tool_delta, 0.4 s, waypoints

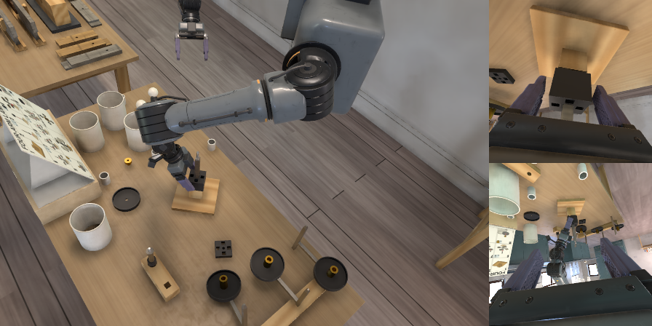R -102 797 1149, 11 62 -78, 99 0 14, 94. L -63 1035 749, 47 88 -4, 9 0 100, 78. Base. Camera 1145, 10 77 63, 99 -12 0

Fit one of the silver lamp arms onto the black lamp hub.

R500500500 L520493423498501498460 B500500500
